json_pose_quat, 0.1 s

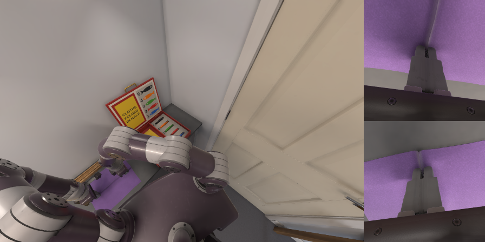R 340 179 13, 0 1 -100, -95 -30 0, 2. L 286 348 13, -1 0 -100, -95 -32 1, 2. Base. Camera 5 -33 796, 53 -28 -80, -47 -88 0
{"right": {"position": [0.340, 0.179, 0.013], "rotation": [0.003, -0.807, 0.591, 0.001], "gripper": 0.002}, "left": {"position": [0.286, 0.348, 0.013], "rotation": [0.002, 0.812, -0.584, -0.003], "gripper": 0.002}, "base": [0.000, 0.000, 0.000]}

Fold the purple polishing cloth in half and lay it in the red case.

{"right": {"position": [0.341, 0.178, 0.010], "rotation": [0.004, -0.807, 0.590, 0.001], "gripper": 0.004}, "left": {"position": [0.286, 0.347, 0.010], "rotation": [0.005, 0.812, -0.584, -0.004], "gripper": 0.004}}
